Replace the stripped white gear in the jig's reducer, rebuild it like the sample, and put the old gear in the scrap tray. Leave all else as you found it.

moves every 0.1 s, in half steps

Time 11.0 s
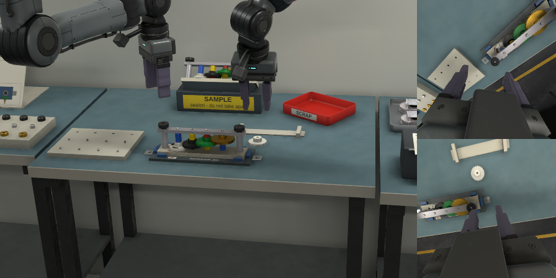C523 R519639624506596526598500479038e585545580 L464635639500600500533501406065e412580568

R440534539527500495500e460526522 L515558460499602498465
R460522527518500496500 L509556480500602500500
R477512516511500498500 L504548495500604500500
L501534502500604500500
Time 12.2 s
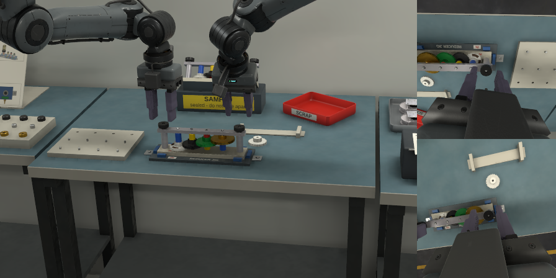C523 R511644629508592538598500478038e578549584 L465648636500600500411500546038e404577588

L501500502500594500500e501502497
L499500498499570498500e499502498
L500500500499544498500e498500501
L501500502500520500500
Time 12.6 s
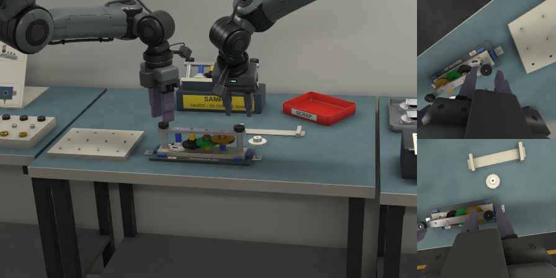C523 R511644629508592538598500478038e578549584 L465648636500600500442500581038e404577588

L500500500
hold
hold
Re502506492
Re504522465
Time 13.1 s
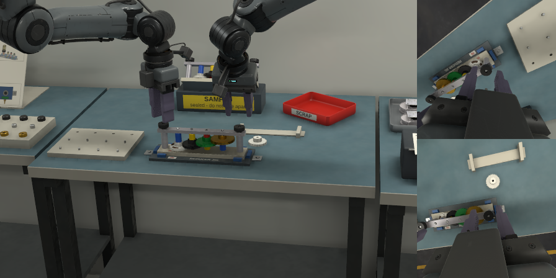C523 R511644629508592538598500479038e578549583 L465648636500600500442500581038e404577588

Re504536441
Re502540433
Re497538434
Re493534434
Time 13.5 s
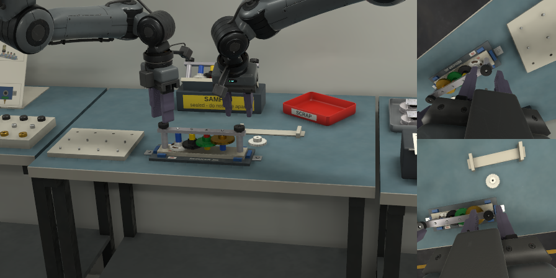C523 R511644629508592537598500479038e578558570 L465648636500600500442500581038e404577588

R498500501e489532439
Re485530441
Re482528443
Re478526445
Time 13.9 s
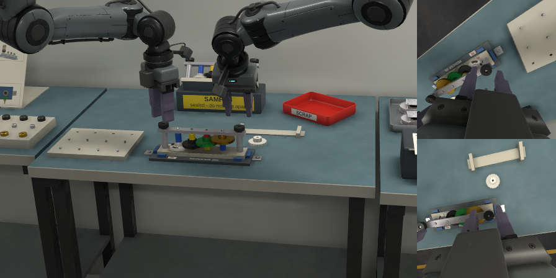C523 R511644629508592537598500478038e574565556 L465648636500600500442500581038e404577588

Re476524449
Re473522451
Re469522453
Re463522455
